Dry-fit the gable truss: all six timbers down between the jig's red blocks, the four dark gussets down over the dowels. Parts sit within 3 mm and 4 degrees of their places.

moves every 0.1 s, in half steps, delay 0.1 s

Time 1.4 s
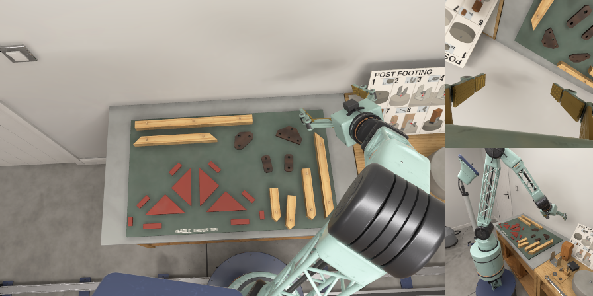C571 R582778388481569570409514461176e555628268

hold
R500498500
R500492500e500492500
R500484500e500482500
R500474500e500474502
R500468500e500466502
R500460500e500460500
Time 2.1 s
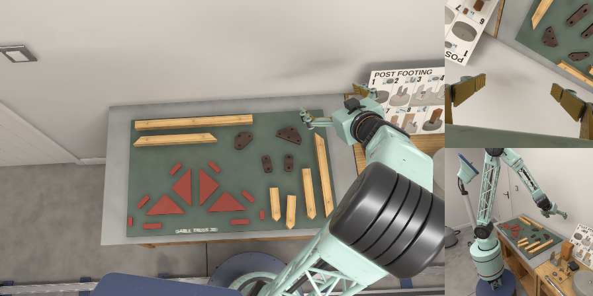C571 R582775388481569570409514461176e555625268

R500452500e498456496
R500446500e495454492
R500448500e496454494
R500456500e500456500
R500458502e502458502
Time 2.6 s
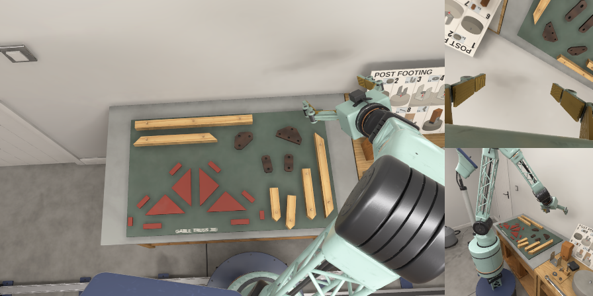C571 R582763388481569570409514461176e554614267

R500458500e502458502
R500456500e500456500
R500456500e500456500
R500456500e500456500
R500456500e500456500
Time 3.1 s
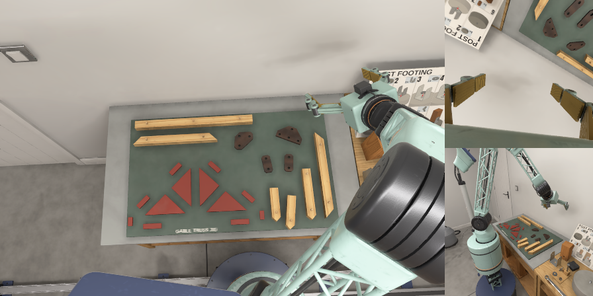C571 R582751388481569570409514461176e554602267

R500458500e502456502
R500456500e500456500
R500458500e500458500
R500458500e500458500
R500460500e502458502
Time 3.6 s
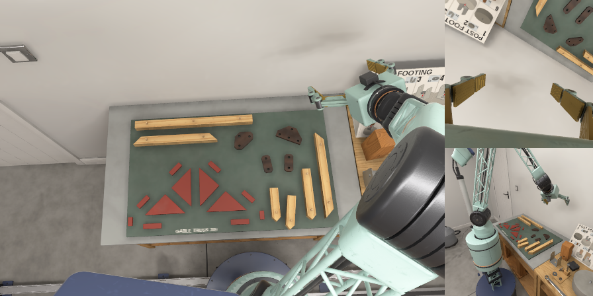C571 R582740388481569570409514461176e554591267

R500456500e500456500
R500456500e500458500
R500458500e502458502
R500460500e502458502
R500456500e500456500
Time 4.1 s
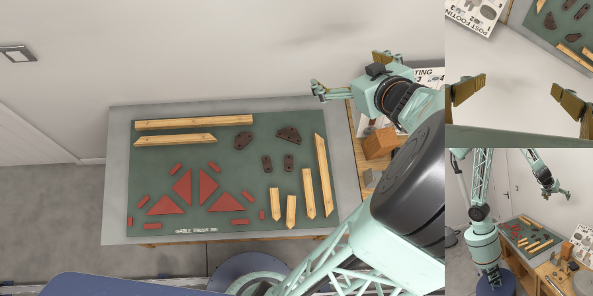C571 R582729388481569570409514461176e554580267

R500454500e500456500
R500456500e500456502
R500456500e500456502
R500456500e500456500
R500456500e500456500
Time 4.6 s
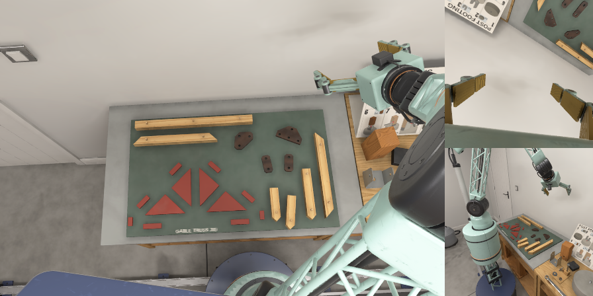C571 R582718388481569570409514461176e554569267

R500458502e500458502
R500456502e500456500
R500456500e500456500
R500460500e502458504
R500468500e507460510
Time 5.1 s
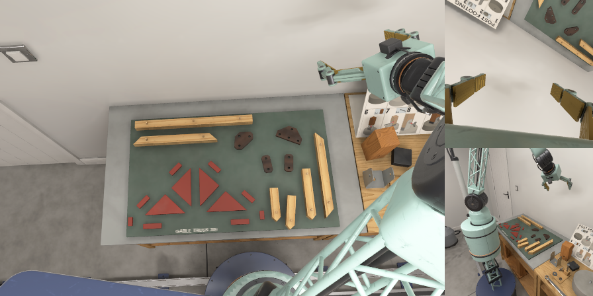C571 R582706388481569570409514461176e554557267

R500478500e507470508
R500486500e502482504
hold
hold
hold
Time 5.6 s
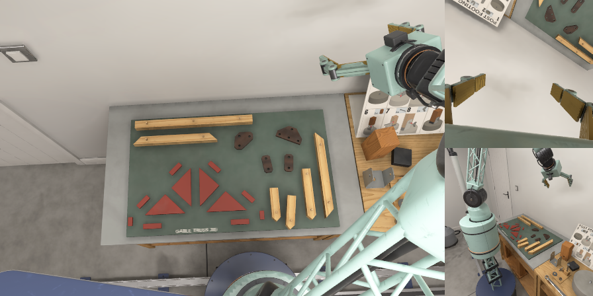C571 R582701388481569570409514461176e555551268

B500501500
B500505500
B500512500
B500519500
B500525500
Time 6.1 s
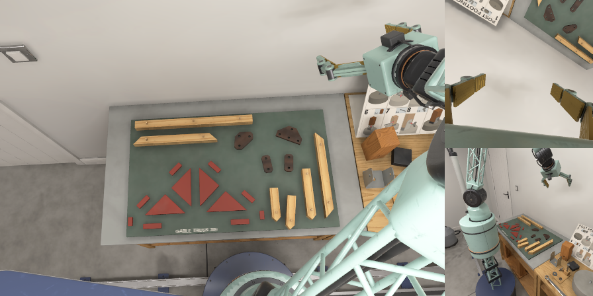C571 R579701388481569570409513461176e553551268

B500530501
B500536501
B500542500
B500547500
B500552501
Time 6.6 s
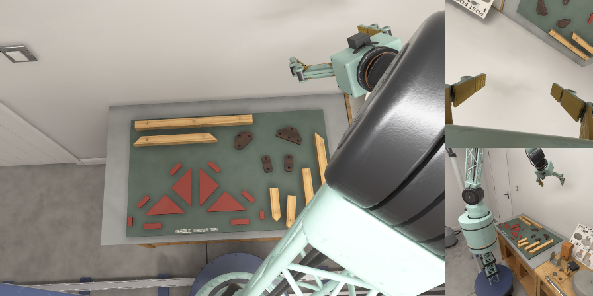C571 R561701387481569570409513461176e537551267

B500556501
B500560500
B500563500
B500566501
B500569501
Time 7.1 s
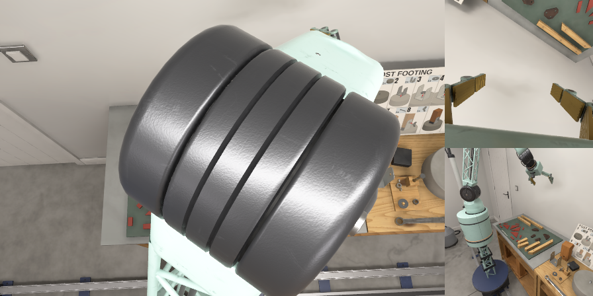C571 R530701386480569570409514461176e507551266

B501571501
B501572501
B500573501
B500573501
B501573501
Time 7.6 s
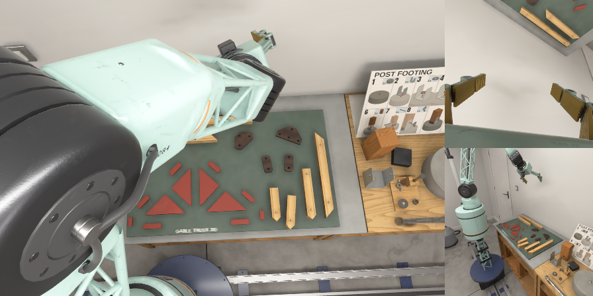C571 R492701384480569569409514461176e470551265

B501572501
B500570500
B500567500
B501565501
B501563501
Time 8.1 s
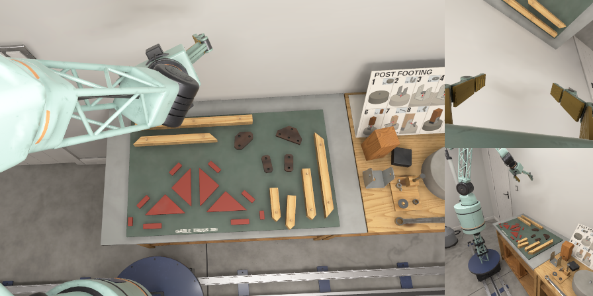C571 R456701383480569570409514461176e433551263

B500559501
B500554500
B501550500
B501546500
B500540501
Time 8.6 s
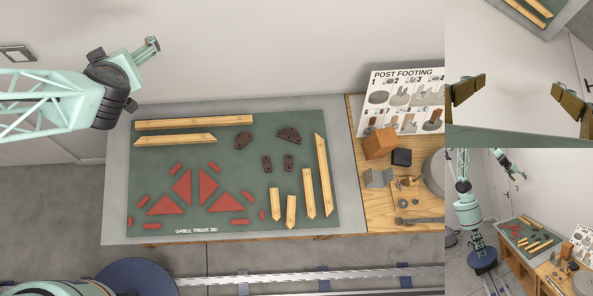C571 R426701382480569569409514461176e403551262

B500534501
B501528500
B500523500
B500517500
B500510500
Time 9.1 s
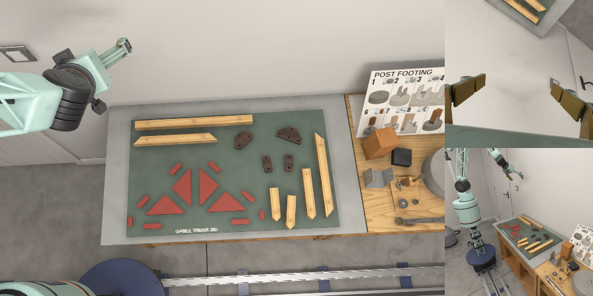C571 R410701381480569569409514460176e386551261

hold
hold
hold
hold
hold
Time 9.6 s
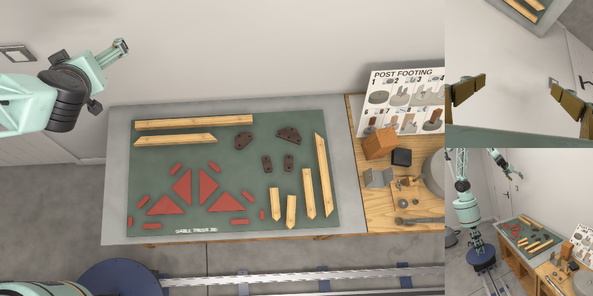C571 R409701381480569569409514460176e384551261

hold
hold
R502504502500500498500
R506510502498498496500
R510518505498498494500
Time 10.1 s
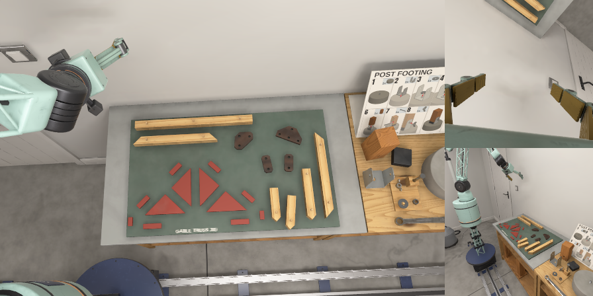C571 R409701381480569569409514460176e384551261

R515526507497498492500
R517532507495498490500
R521538509493496488500
R525544510493496484500
R527550510493494482500
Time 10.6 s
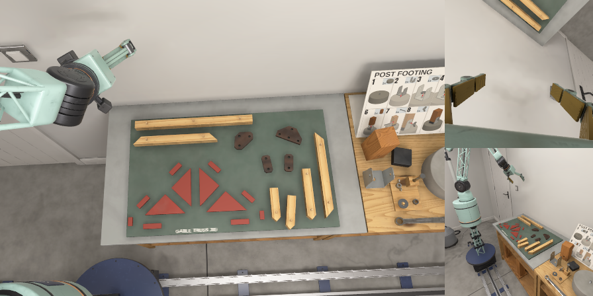C571 R414709383484574566412520456176e387553266

R529556510491494481500
R533562512488494479500
R535566512488492477500
R537570509486490475500
R539572507486490473500
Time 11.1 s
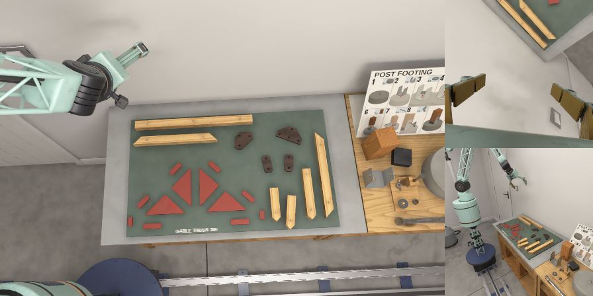C571 R422725386492581558421530447176e392559278

R539574507484488473500
R538578505484488471500
R542580503482488471500
R542580501482486471500
R542578501480484469500
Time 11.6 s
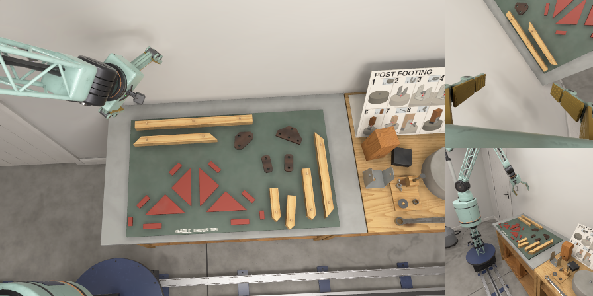C571 R432746387505589546436538433176e398568294

R540578499480484469500
R538576499478484470500
R540574497478484472500
R538568497478482472500
R536566495478482474500
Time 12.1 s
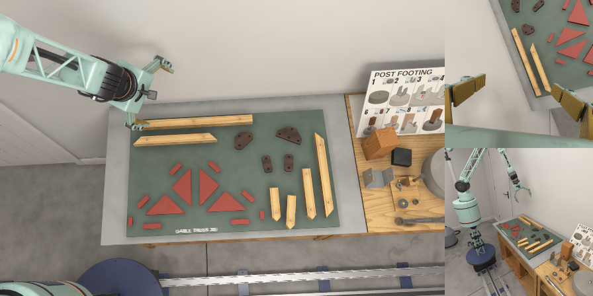C571 R443766386520593531458537417176e402581311

R534564494476482474500
R532560494478484474500
R527556492478484476500
R527550492478484477500
R526546492478484477500
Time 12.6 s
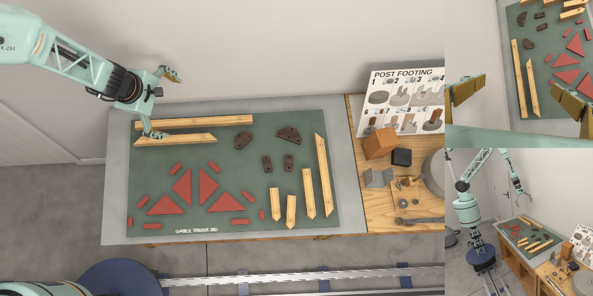C571 R451782384534592517479525406176e403594326

R522544492480484479500
R520540493483486481500
R520534493483488483500
R516530493483488485500
R512526493485490487500
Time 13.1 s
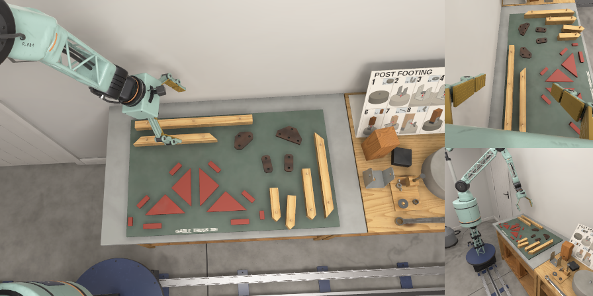C571 R457793382545589507495511401176e403606336

R510522493489492489500
R508518495491492491500
R506514496491494493500
R506510498494496494500
R504506500
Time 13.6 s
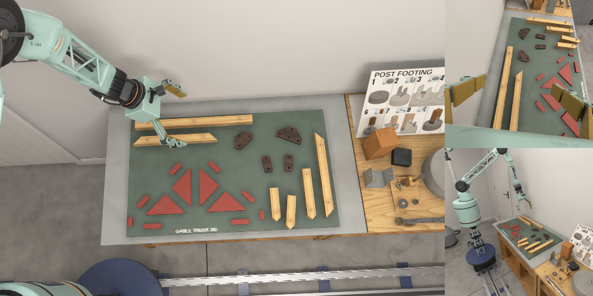C571 R459798380552586502503501400176e402614342

hold
R500500500500500498500
hold
hold
R498508506500500500474
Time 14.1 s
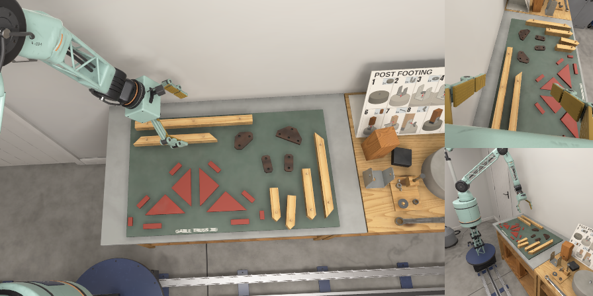C571 R459799380553585502503500400176e401615343

R497518514500500498460
R496530524500500496460
R496536528500498496460
R496542532502498496460
R496548532502498496460
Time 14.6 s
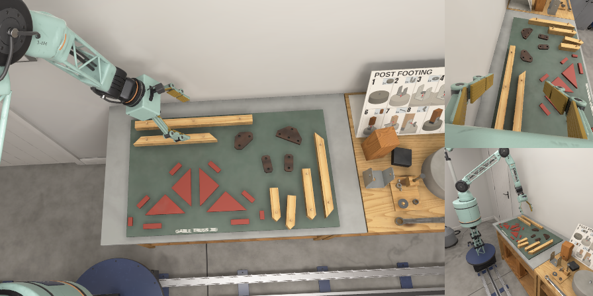C571 R458805385555584501504499400136e400621348

R494552534502500496460
R494552530502498496460
R496552528502498496460
R496550528502498496462
R496546524
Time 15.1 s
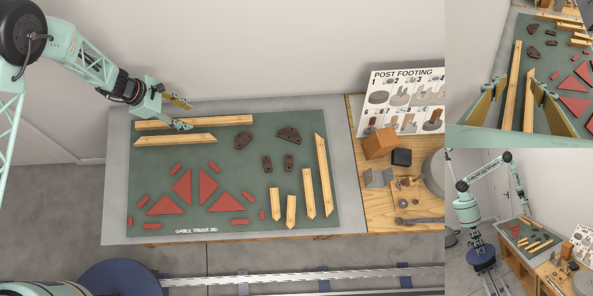C571 R457818393557582501504499400064e398635357

R497538520502498498500
R499528512
R499520510502498498500
R498510506
hold
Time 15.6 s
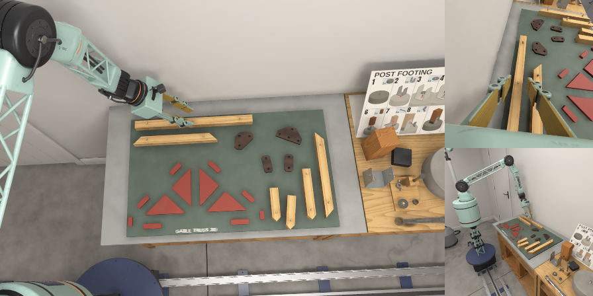C571 R457827397559581502504499400048e397645361

hold
hold
hold
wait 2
R506516500
R510532499
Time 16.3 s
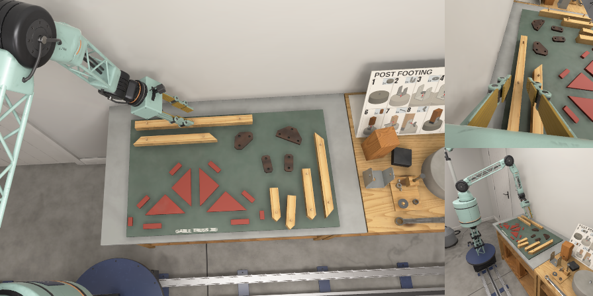C571 R457827398559581502505500400048e397646362

R512542499
R510538501
R510530501
R508526501
R504516500
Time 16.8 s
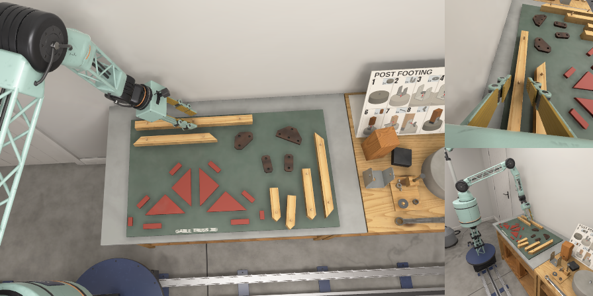C571 R459835398559581502504499400048e400654364

hold
hold
R500500500502500500470
hold
hold
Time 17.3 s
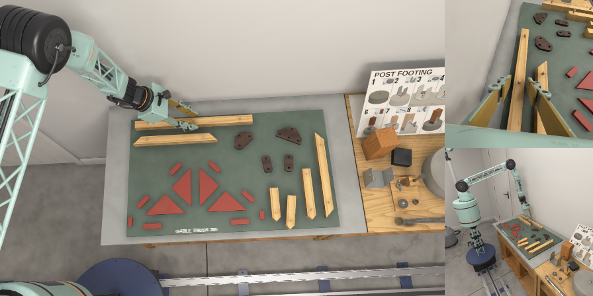C571 R460837398559581503505500400048e400656364

hold
hold
hold
hold
hold
R500474500
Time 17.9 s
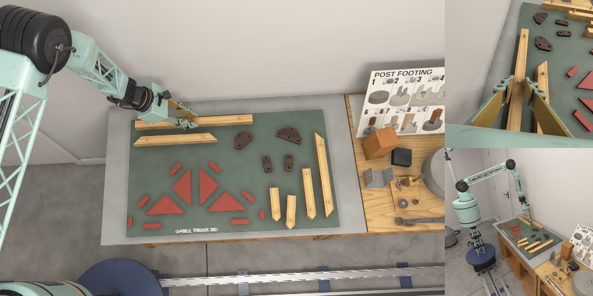C571 R460837398559581503504500400031e400656364

R502448498
R501426486
R502428472
R504446446
R504466419
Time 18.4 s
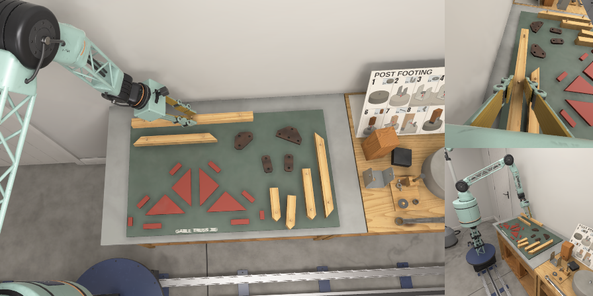C571 R460823394559581504505501400031e400643360

R507484401
R506490391
R506492389
R506494389
R508498387
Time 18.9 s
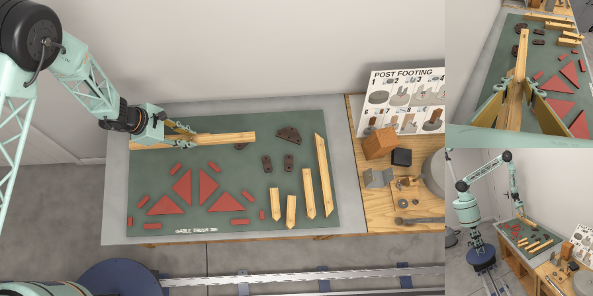C571 R461819368559581505506502400031e406634353

R508500389
R508502389
R506504389
R506508389
R506510389
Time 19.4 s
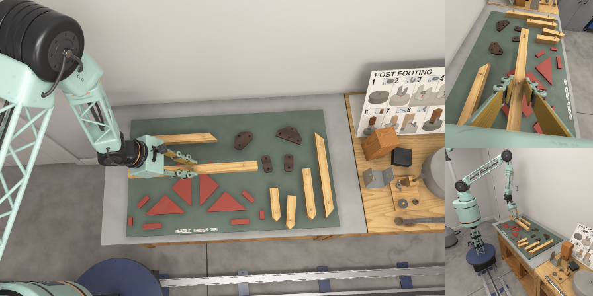C571 R463820339559581504506501400031e418633348

R508510389
R508510391
R506512395
R505516401
R504528421
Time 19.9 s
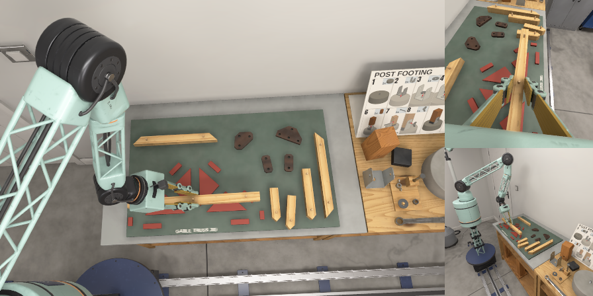C571 R464822311559581504505501400031e435642342

R502540448
R502544474
R499538492
R500522500
R498508500
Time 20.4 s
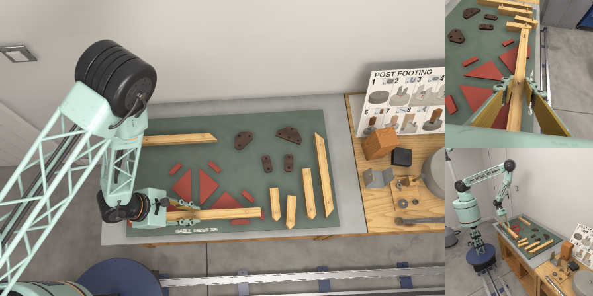C571 R465832302559581503504500400031e446657341

hold
hold
hold
hold
hold
R498506500
